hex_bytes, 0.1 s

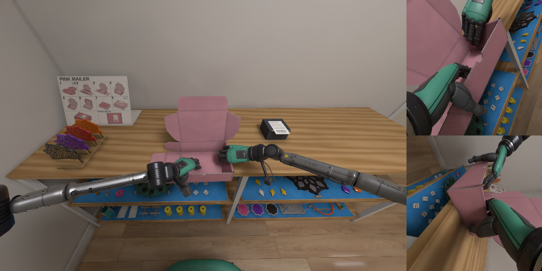R 119 517 413, -17 77 61, -99 -11 -13, 26, tips 15 38 125, 21 81 125, 4 76 126, -13 70 122, -27 64 110. L -55 538 327, 7 99 13, -58 15 -80, 96, tips 16 8 123, 21 -106 124, 4 -107 125, -13 -107 122, -28 -104 102. Base. Head 0 37. Camera 546, 0 67 74, 100 0 0

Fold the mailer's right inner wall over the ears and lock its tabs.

800800800800800800FD981989C7B58007B47F380D7CD7F38008008008008008008008008008008008001FB800800800800800800800800800800800800800800800800800800800800
